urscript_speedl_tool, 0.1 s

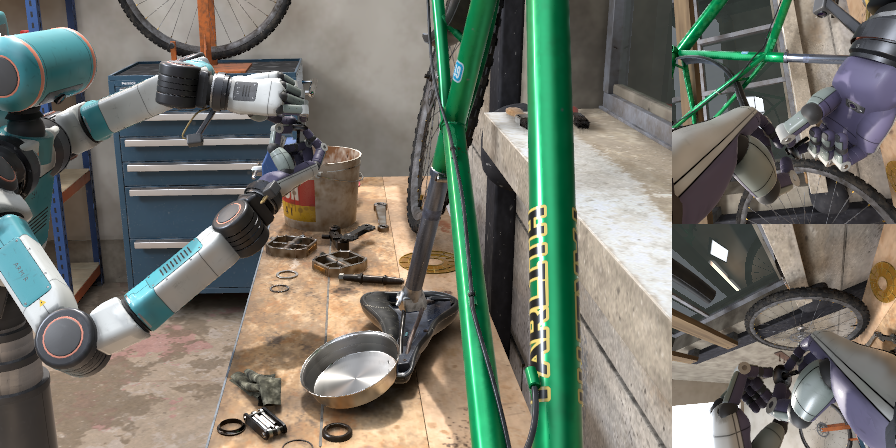R -73 273 1471, -3 -86 51, 82 27 51, 6, tips 18 29 104, 18 66 105, 7 32 73, -8 29 66, -17 31 58. L -62 266 1477, 72 44 54, -68 27 69, 3, tips 18 -32 104, 18 -63 105, 6 -36 85, -9 -32 79, -18 -32 70. Camera 607, -1 29 96, 100 2 0

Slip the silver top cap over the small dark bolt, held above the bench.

speedl(in_tool([0.028, -0.007, -0.073, -0.10, -0.09, -0.08]), a=5) # right
rq_move(255) # right
set_thumb([0.000, 0.000, 0.000]) # right
set_index([0.000, 0.000, 0.000]) # right
set_middle([0.000, 0.000, 0.000]) # right
set_ring([0.000, 0.000, 0.000]) # right
set_little([0.000, 0.000, 0.000]) # right
speedl(in_tool([-0.078, 0.032, 0.001, 0.00, 0.00, 0.00]), a=5) # left
rq_move(240) # left
set_thumb([0.000, 0.000, 0.000]) # left
set_index([0.000, 0.000, 0.000]) # left
set_middle([0.000, 0.004, 0.013]) # left
set_ring([0.000, 0.000, 0.000]) # left
set_little([0.000, 0.000, 0.000]) # left
